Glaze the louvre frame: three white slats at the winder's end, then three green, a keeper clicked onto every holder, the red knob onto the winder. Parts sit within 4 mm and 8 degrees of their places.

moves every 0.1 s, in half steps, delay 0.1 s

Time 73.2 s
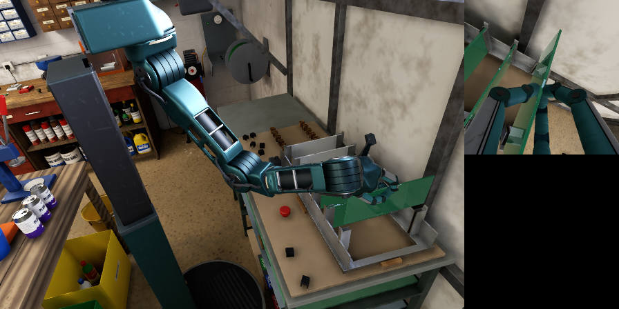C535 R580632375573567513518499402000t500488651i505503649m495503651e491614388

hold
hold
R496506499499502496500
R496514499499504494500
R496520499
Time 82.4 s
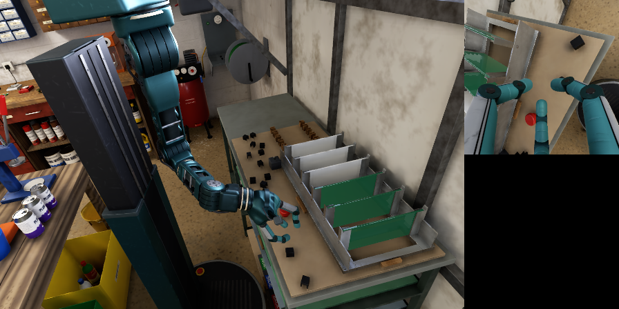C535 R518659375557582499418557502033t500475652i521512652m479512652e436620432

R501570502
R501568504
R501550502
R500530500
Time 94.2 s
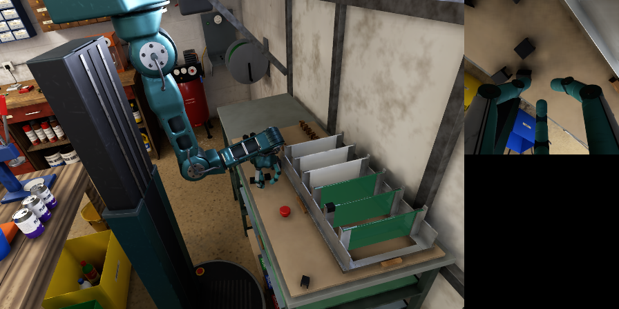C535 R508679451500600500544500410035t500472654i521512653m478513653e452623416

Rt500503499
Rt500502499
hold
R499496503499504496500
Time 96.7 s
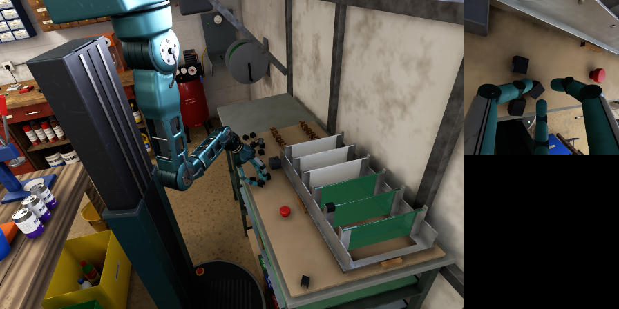C535 R503681458546582465480471406033t500475652i521512653m478513653e442622404

R500510500t500508500i495497500m505497500
R500508500t500510500m505497500
Rt500505500i495497500m505497500
Rt500499500i495497500m501499500
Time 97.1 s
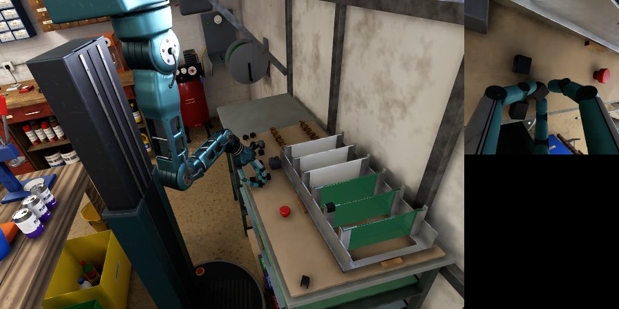C535 R503684458546582465480471406023t500482653i517510653m482510653e442622404

Rt500504498i496497498m507496497
Rt500509496i492495495m511493494
Rt500513495i489494493m515491492
hold
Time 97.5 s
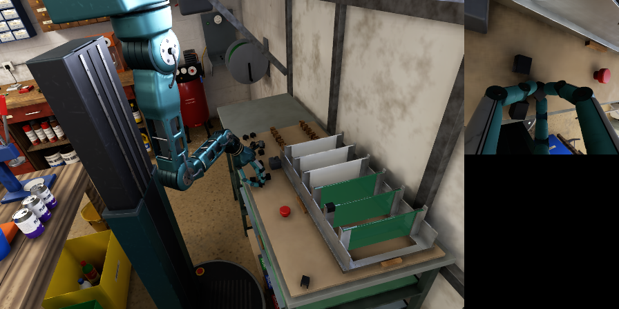C535 R503684458546582465480471406016t500483652i510506650m483510653e442622404

R500498500t500511495i493496495
R500488500t500507497i497498498m510494495
R502476499
R510460492501496502500
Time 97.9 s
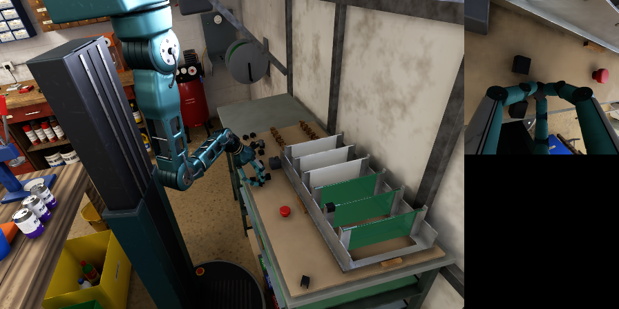C535 R503683458546582465480471406015t500484652i510506650m483510653e442622404

R524444483501488504500
R543434472501476504500
R557430465501466504500
R567430463501458504500
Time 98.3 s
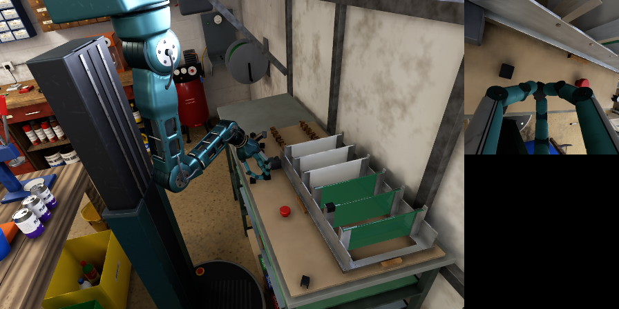C535 R509670454548583472493472404015t500483653i510506650m483510653e438622403

R574430463503454501500
R578430462501452497500
R579434459501450496500
R578444457498450494500t500509496i496497497m511493494
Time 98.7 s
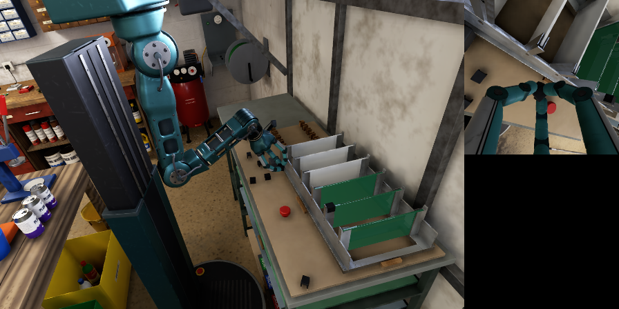C535 R525655446554584491525474407015t500483653i510506650m483510653e439622410

R574458458497454492500t500508496i497498498m510494495
R563484462499462492500
R550506467500472494500
R531518478499482496500
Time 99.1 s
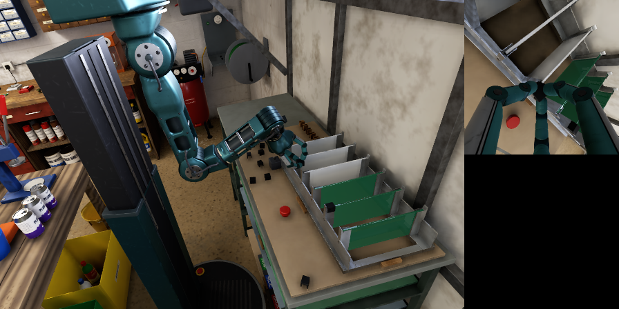C535 R540648438558581509551472419015t500483652i510506650m483510653e453623415

R516518490497492497500
R504512499
R501504502500500500500
hold
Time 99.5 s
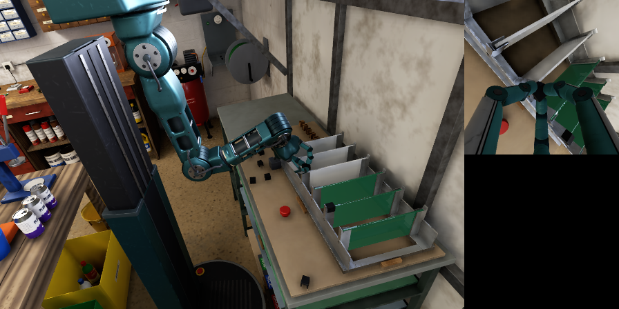C535 R543651436559580511556470423015t500483652i510506650m483510653e457622414

R499500498500500500500
hold
R500502500
R501506502
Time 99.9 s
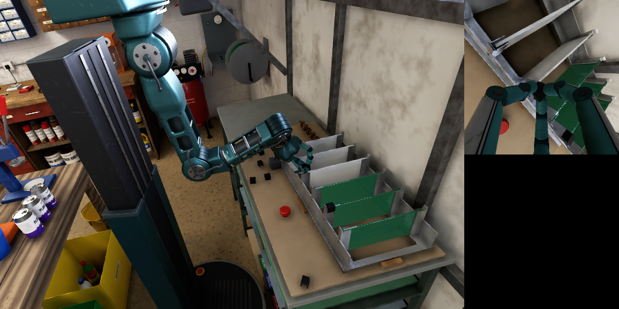C535 R543651436559580512556470423015t500483652i510506650m483510653e456622414

R501512502498498501500
R501518502
R501520502
R500520500
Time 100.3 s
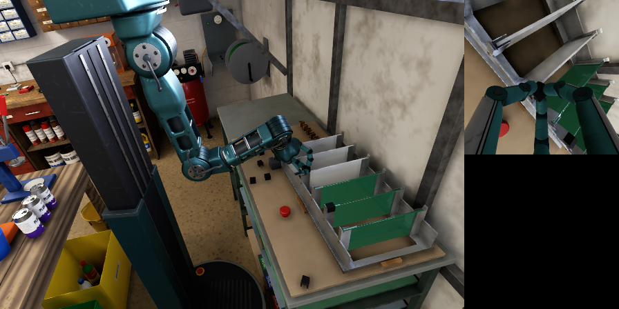C535 R543654437559580512557470423015t500483652i510506650m483510653e456622414

R499520498
R499520498
R497520499
R497518499
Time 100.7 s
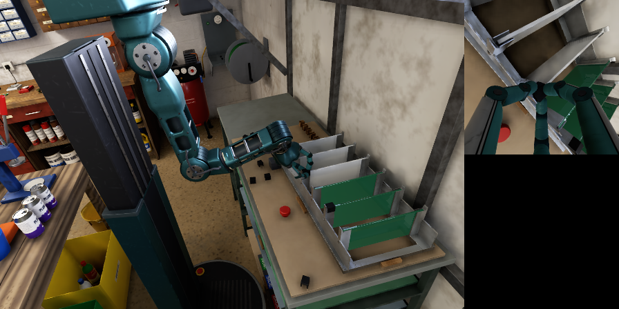C535 R543658437559580512557469423015t500484652i510506650m483510652e455622414

R497524497t500508496i496497497m511493494
R495528498499500503500t500510496i494496497m512492494
R495530498t500511495i492495496m514492493
R495532498
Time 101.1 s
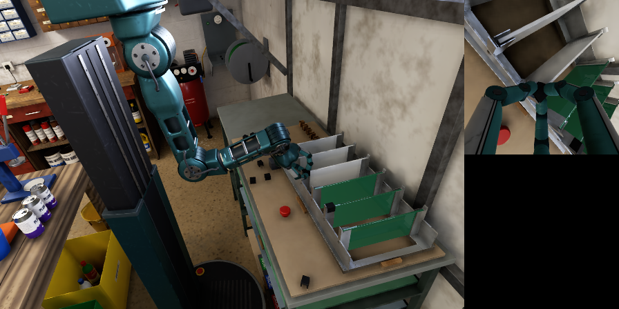C535 R543659437561578512556468423015t500484652i511506649m484509652e454622414

R495534498
Rt500510496
hold
hold
R497520497
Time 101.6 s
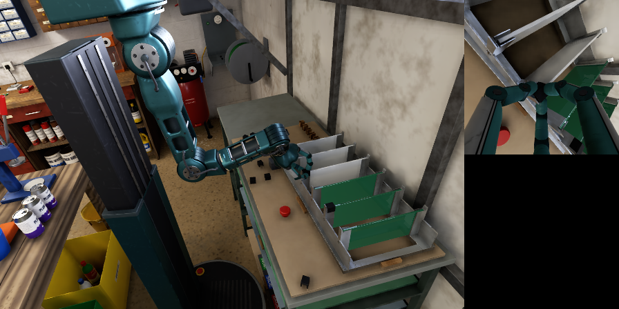C535 R543659437562578512556468423015t500484652i511506649m484509652e453623414

R499506498t500508497i494496497m510494495
R502500499t500503499i498499499m504498499
R501494497t500500499i501500500m499500500
R499492498t500499500i502501500
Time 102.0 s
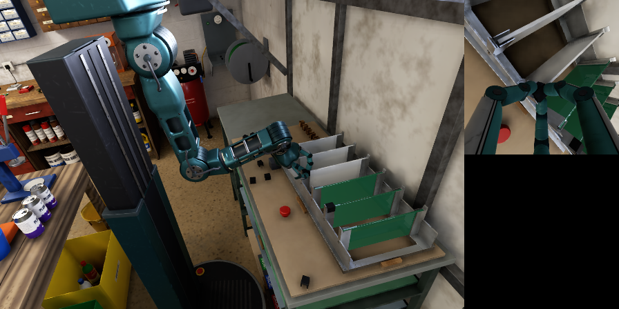C535 R543658437559580512557469424016t500483652i511506649m483510652e455623414

R500490500t500499499i503501500m499501499
R500484500t500499499i503502500m498501499
R500476500t500497499i504502500m497502499
R499466503499498498500m497502500
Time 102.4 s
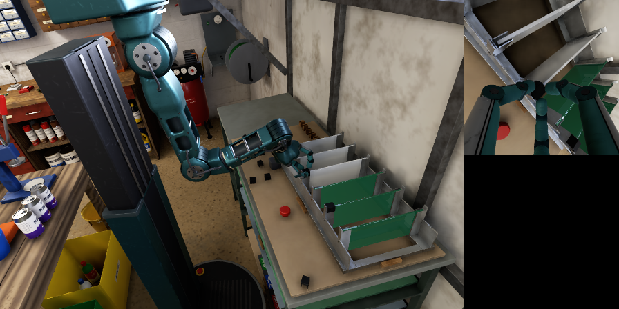C535 R543656437559580511557469423022t500480652i514508649m481511651e455623414

R496464506497494499500t500497500i503502501m499501500
R485474518491486499500t500498501i504502502m499500501
R474486533484478497500t500498501i504503503
R463502550478466493500i504502502
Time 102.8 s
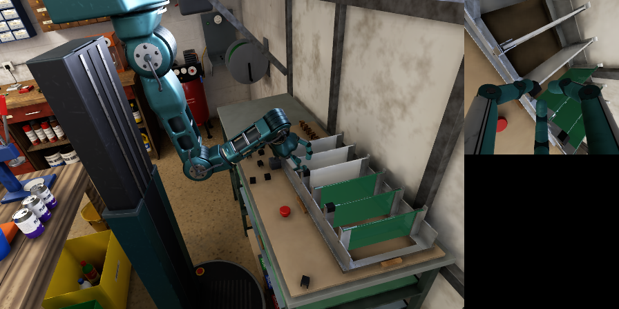C535 R541649439559580512562465429029t500476652i518510651m479512652e457622415

R454514561473458491500
R449526571467452491500
R449530578465448491500
R454536580465446491500
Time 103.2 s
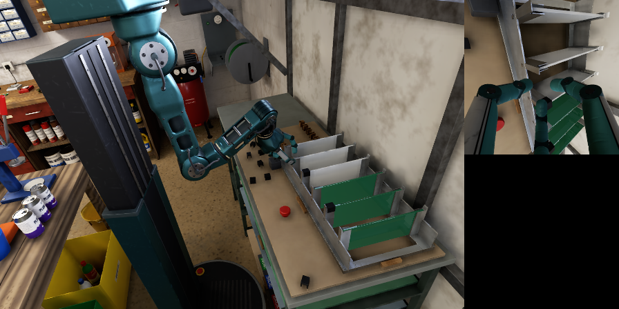C535 R532652451560579513575451455032t500476652i521512652m479512652e453623416

R459536581464446489500
R465536581464448489500
R470536583464448489500
R472536582465448491500
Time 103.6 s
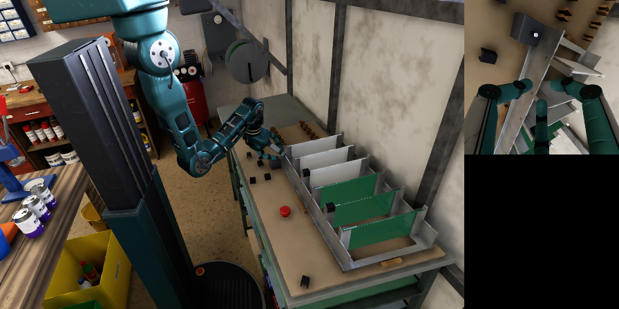C535 R523660470561578516578438507032t500476652i521512652m479512652e453622419

R474534582465446491500
R475530579465446491500
R473528580462448490500
R473524578463448492500
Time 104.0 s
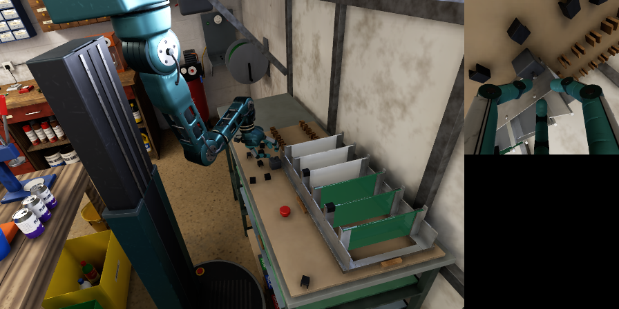C535 R517668488559578519561441552032t500476652i521512652m479512652e458621430

R474522575464448494500
R474520571464450494500
R475518566464452494500
R478516557471460496500
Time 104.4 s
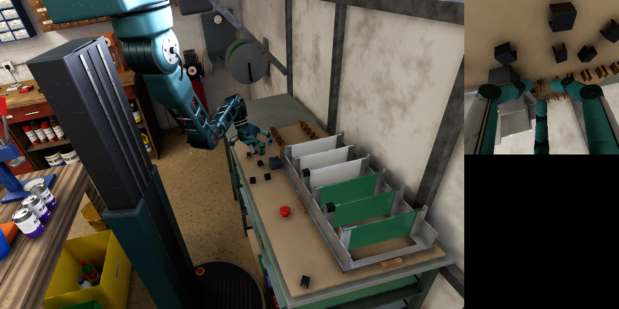C535 R511672504557580519532457585032t500476652i521512652m479512652e460616445

R482518545478470497500
R489518527485480499500
R494516513492488501500
hold
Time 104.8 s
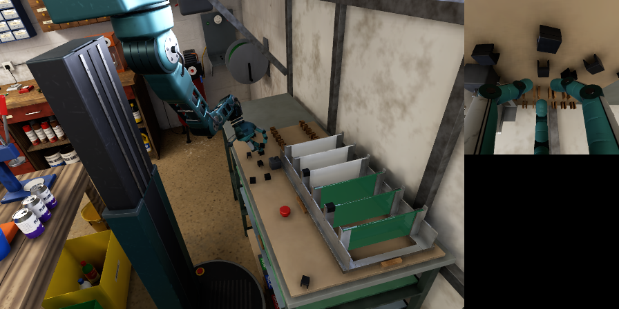C535 R508676512555582517514470594032t500476652i521512652m479512652e460611456

R500504500
hold
hold
R499506503
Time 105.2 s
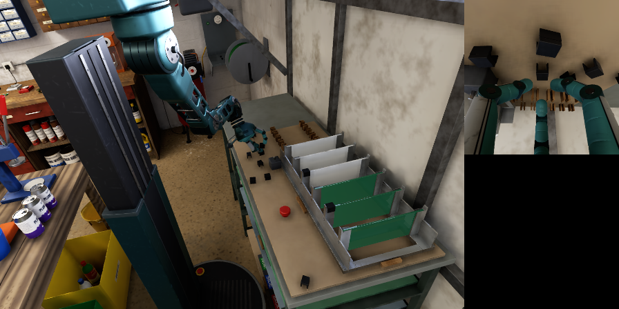C535 R508677512554582518512471595032t500476652i521512652m479512652e460610457

R499514503
R498520501
R500522500
R500522500
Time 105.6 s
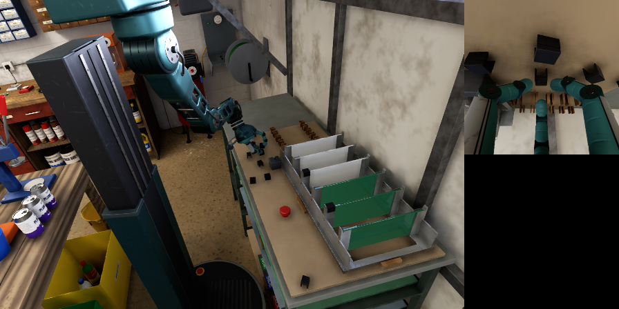C535 R508680513554582518512471595032t500476652i521512652m479512652e460609458

R500518500t500503500i498499500m502499500
R500510500t500508500i493496500m507496500
R500504500t500501500i498499500m502499500
R500502500t500505498i493496497m507496497
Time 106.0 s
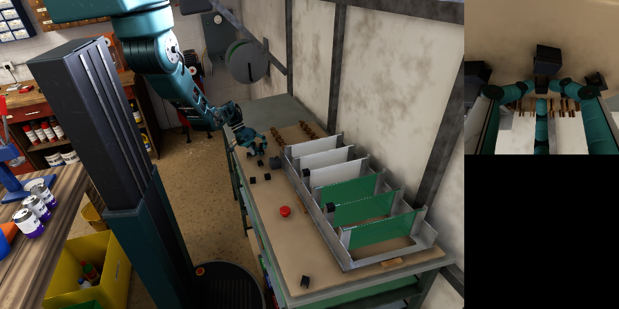C535 R508684513554582518512471595024t500480653i518510652m482510652e461608460

Rt500509496i489494494m511494494
R500500500t500511496i487493494m512493494
Rt500510496
hold
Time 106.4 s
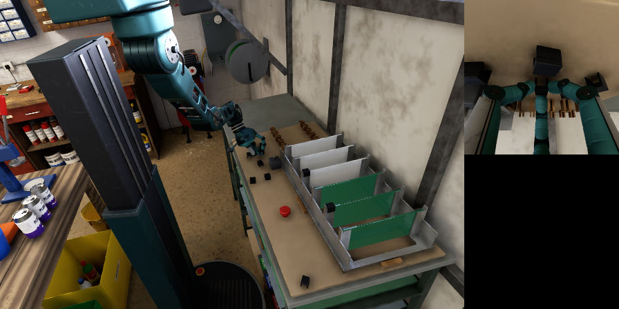C535 R508684513554582518512471595016t500482652i515509651m489506649e461608460

Rt500506498i493496497m502499499
R500498500
R500488500
R504476499t500506497m503498499
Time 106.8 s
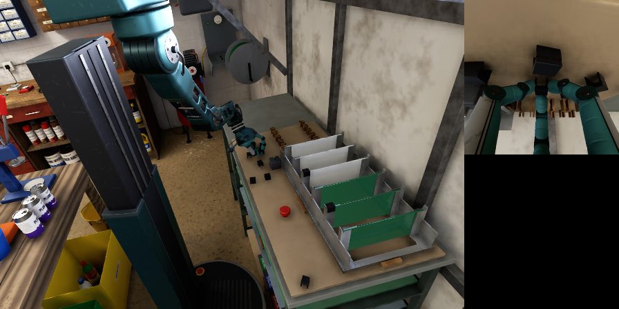C535 R508683513554582518512471595016t500481652i516509651m489506649e461608460

R518460491499500498500
R536446483499500496500
R558438473501500496500
R574434465501498496500t500507497i492495496m503498498
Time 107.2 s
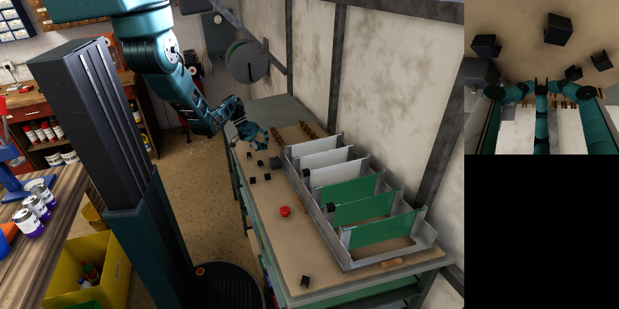C535 R513674511555581518512471595016t500481652i516509651m489506650e461610456

R583436459499498496500t500508497i491494496m505497497
R584438457498500494500t500509496i489493495m506496496
R585442452500502494500i489493494
R583448447t500508497i491494496m505497497
